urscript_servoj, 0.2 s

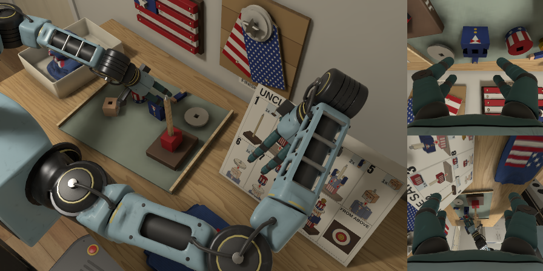R joints 102 88 -82 90 -67 105 15, 404 -445 298, 4 38 -93, -100 9 0, 112, tips 19 -66 131, 19 66 131, -19 66 131, -19 -66 131. L joints 84 21 -99 101 -129 72 169, 524 -8 116, 52 -10 -85, 18 98 0, 72, tips 19 44 130, 19 -44 131, -19 -44 131, -19 44 131. Torso joints 701. Base. Camera -70 -560 935, 51 32 -80, 53 -85 -1
servoj([1.7830, 1.5335, -1.4363, 1.5714, -1.1647, 1.8394, 0.2540]) # right
rq_move(0) # right
set_thumb([0.019, -0.066, 0.131]) # right
set_index([0.019, 0.066, 0.131]) # right
set_middle([-0.019, 0.066, 0.131]) # right
set_ring([-0.019, -0.066, 0.131]) # right
servoj([1.4707, 0.3609, -1.7240, 1.7656, -2.2577, 1.2551, 2.9539]) # left
rq_move(90) # left
set_thumb([0.019, 0.044, 0.130]) # left
set_index([0.019, -0.044, 0.131]) # left
set_middle([-0.019, -0.044, 0.131]) # left
set_ring([-0.019, 0.044, 0.131]) # left
set_torso([0.701])
set_base([0.000, 0.000, 0.0000])

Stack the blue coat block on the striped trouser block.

servoj([1.4612, 0.3575, -1.7307, 1.7572, -2.2683, 1.2464, 2.9561]) # left
rq_move(89) # left
set_thumb([0.019, 0.045, 0.130]) # left
set_base([0.000, 0.000, 0.0001])
